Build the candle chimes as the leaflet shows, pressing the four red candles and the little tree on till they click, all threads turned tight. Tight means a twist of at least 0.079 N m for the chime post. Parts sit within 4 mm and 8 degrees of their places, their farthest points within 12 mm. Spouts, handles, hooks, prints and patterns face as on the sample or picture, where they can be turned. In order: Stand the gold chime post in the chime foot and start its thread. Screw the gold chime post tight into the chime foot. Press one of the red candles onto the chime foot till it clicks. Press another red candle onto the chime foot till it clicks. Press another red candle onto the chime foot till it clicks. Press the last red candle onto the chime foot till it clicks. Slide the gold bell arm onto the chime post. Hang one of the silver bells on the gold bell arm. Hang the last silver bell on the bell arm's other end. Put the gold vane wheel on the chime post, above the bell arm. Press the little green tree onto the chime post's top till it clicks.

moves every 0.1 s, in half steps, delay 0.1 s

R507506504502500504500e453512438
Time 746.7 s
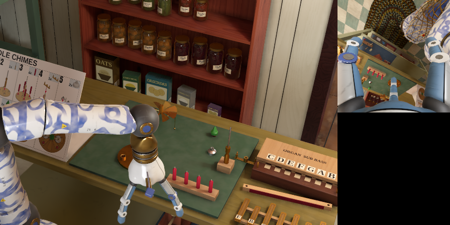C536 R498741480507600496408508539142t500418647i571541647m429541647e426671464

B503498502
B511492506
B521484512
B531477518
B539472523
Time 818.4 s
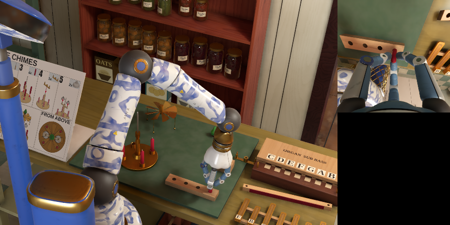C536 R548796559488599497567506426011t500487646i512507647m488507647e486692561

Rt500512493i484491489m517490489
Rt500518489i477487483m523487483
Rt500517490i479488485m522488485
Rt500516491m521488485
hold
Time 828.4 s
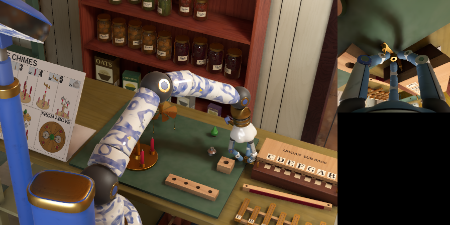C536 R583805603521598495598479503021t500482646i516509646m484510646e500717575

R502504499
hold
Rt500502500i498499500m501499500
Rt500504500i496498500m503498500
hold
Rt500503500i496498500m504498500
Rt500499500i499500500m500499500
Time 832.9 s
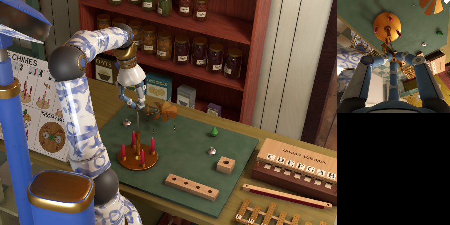C536 R486752605520598494598480502010t500487646i511506645m488506645e445675534

R503506500502502506500
R503508500503504510500
R503510500503504513500
R504510499503504513500
R503512498
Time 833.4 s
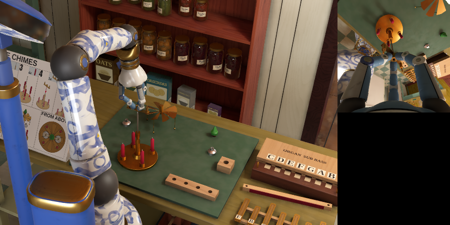C536 R486754605512599495599487500010t500487646i511506645m488506645e447675535

R502512499
R502512499
R502512499t500511494i486494492m512492493
R502512499
R502510499
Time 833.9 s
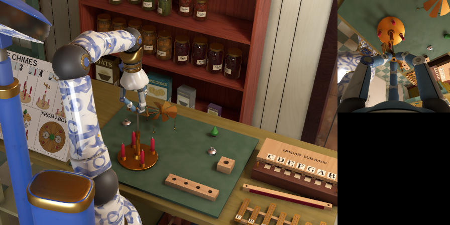C536 R486756605510599496599490499010t500488645i511506645m488506645e447676536

hold
hold
hold
R502510499
R502518499
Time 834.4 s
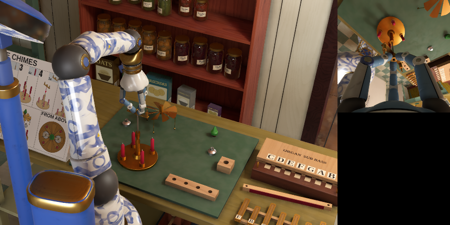C536 R487758605510599496599490499010t500488645i511507645m488506645e446676536

R500530500i487492492m513494493
R500540500
R502552499
R502558499
R502556499
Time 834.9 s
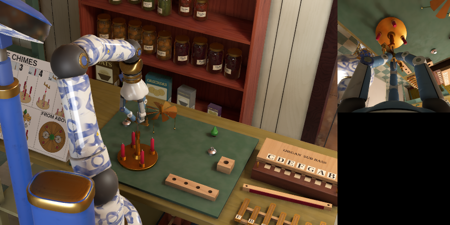C536 R486769605510599496599490499010t500488645i511506645m488507645e444678541

R502548499
R502534499
R502520499
R502510499t499509495i489494494m510494495
Rt499507496i492496495m507495496
